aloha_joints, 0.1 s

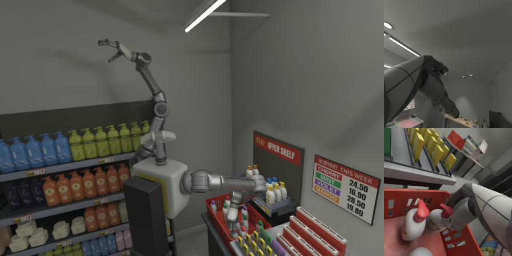R joints 60 51 -104 80 -73 79 27, 400 -303 772, -9 -1 -100, -99 -12 9, 23, tips 15 31 134, 26 69 136, 7 70 135, -11 44 71. L joints 150 15 62 59 144 -56 70, 60 357 2043, -63 76 -17, 57 29 -77, 104, tips 9 10 133, 25 -112 135, 6 -113 135, -11 -113 131. Torso joints 802. Base. Camera -729 -760 1855, 81 54 -25, 54 -84 -7
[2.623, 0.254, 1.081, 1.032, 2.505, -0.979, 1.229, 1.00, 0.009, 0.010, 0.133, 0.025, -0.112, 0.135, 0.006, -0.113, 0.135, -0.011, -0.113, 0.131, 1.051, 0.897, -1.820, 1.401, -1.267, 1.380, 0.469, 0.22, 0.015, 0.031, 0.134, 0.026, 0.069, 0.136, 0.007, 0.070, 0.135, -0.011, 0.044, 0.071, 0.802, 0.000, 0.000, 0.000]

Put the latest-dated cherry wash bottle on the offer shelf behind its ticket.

[2.623, 0.254, 1.081, 1.032, 2.505, -0.978, 1.229, 1.00, 0.009, 0.010, 0.133, 0.025, -0.112, 0.135, 0.006, -0.113, 0.135, -0.011, -0.113, 0.131, 1.046, 0.893, -1.821, 1.393, -1.271, 1.375, 0.465, 0.18, 0.016, 0.031, 0.134, 0.026, 0.067, 0.136, 0.007, 0.069, 0.135, -0.011, 0.044, 0.071, 0.802, 0.000, 0.000, 0.000]
